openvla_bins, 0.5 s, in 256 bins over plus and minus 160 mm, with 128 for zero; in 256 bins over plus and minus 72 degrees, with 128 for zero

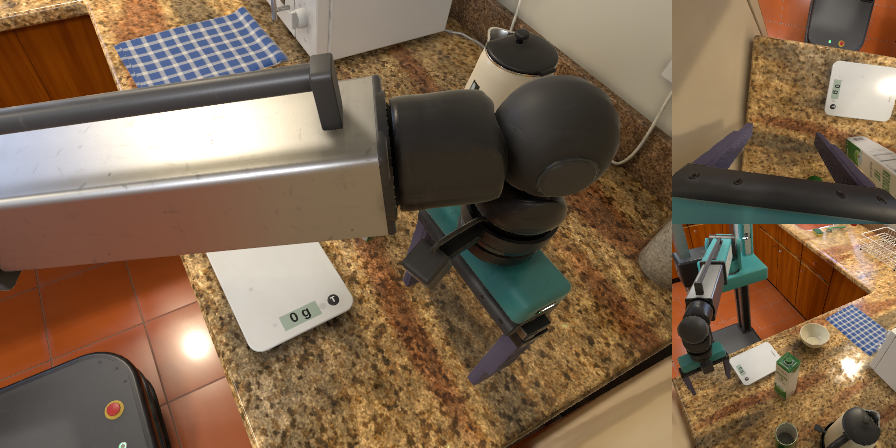R 119 104 506, -5 59 81, -46 -73 50, 113. Camera 660, 5 -59 -81

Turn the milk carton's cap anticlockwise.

114 36 151 129 120 116 100
